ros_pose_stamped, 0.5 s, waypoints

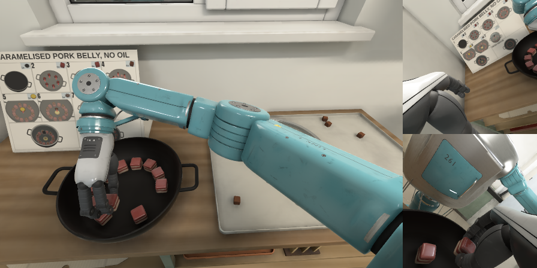R 464 50 93, -19 9 -98, -90 39 21, 24, tips 15 26 124, 21 64 125, 4 66 125. L 410 330 264, 0 0 -100, -100 0 0, 96, tips 15 12 123, 21 -106 124, 4 -106 125. Base. Head -26 42. Camera 218 -36 436, 67 -32 -66, -43 -90 0
right_pose: {position: {x: 0.4639, y: 0.0498, z: 0.0932}, orientation: {x: 0.544, y: -0.832, z: -0.092, w: 0.055}}
right_gripper: {position: 0.0236}
right_thumb: {thumb_x: 0.0150, thumb_y: 0.0263, thumb_z: 0.1244}
right_index: {index_x: 0.0208, index_y: 0.0643, index_z: 0.1252}
right_middle: {middle_x: 0.0036, middle_y: 0.0655, middle_z: 0.1250}
left_pose: {position: {x: 0.4103, y: 0.3303, z: 0.2637}, orientation: {x: -0.707, y: 0.707, z: 0.002, w: 0.001}}
left_gripper: {position: 0.0960}
left_thumb: {thumb_x: 0.0152, thumb_y: 0.0120, thumb_z: 0.1231}
left_index: {index_x: 0.0212, index_y: -0.1057, index_z: 0.1242}
left_middle: {middle_x: 0.0041, middle_y: -0.1062, middle_z: 0.1253}
base: {forward: 0.0000, left: 0.0000, turn_left: 0.000}
head: {pan: -0.447, tilt: 0.725}

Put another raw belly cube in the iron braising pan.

right_pose: {position: {x: 0.4638, y: 0.0496, z: 0.0674}, orientation: {x: 0.543, y: -0.833, z: -0.092, w: 0.055}}
right_gripper: {position: 0.0089}
right_thumb: {thumb_x: 0.0160, thumb_y: 0.0405, thumb_z: 0.1204}
right_index: {index_x: 0.0203, index_y: 0.0551, index_z: 0.1225}
right_middle: {middle_x: 0.0038, middle_y: 0.0623, middle_z: 0.1241}
left_pose: {position: {x: 0.4102, y: 0.3303, z: 0.2638}, orientation: {x: -0.707, y: 0.707, z: 0.002, w: 0.001}}
head: {pan: -0.444, tilt: 0.726}
